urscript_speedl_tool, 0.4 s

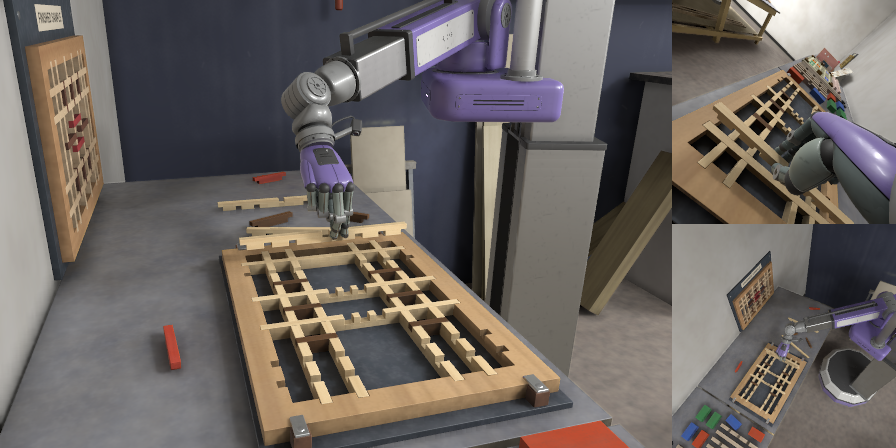R 2 328 884, 0 100 -4, 34 -4 -94, 7, tips 16 37 122, 24 60 122, 6 58 123, -8 28 64, -17 31 57. Base. Camera 1202, 0 34 94, 100 0 0

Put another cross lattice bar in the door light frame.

speedl(in_tool([-0.001, 0.066, 0.050, 0.00, 0.00, 0.00]), a=5)
rq_move(255)
set_thumb([0.000, 0.000, 0.000])
set_index([0.000, 0.000, 0.000])
set_middle([0.000, 0.000, 0.000])
set_ring([0.000, 0.000, 0.000])
set_little([0.000, 0.000, 0.000])
set_base([0.000, 0.000, 0.000])
